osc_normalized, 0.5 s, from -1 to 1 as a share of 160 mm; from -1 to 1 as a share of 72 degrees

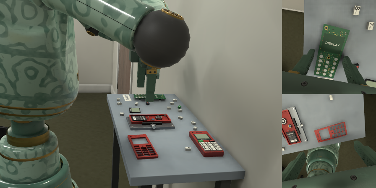R 329 -145 948, 1 0 -100, 1 -100 0, 110. L 438 260 806, 0 0 -100, -7 -100 0, 65. Base. Camera 160 -924 1196, 19 93 -31, 98 -18 6

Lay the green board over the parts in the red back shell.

[0.000, 0.000, 0.000, 0.000, 0.000, 0.000, -1.00, 0.002, 0.001, -0.032, 0.000, 0.000, 0.000, -0.17, 0.000, 0.000, 0.000]
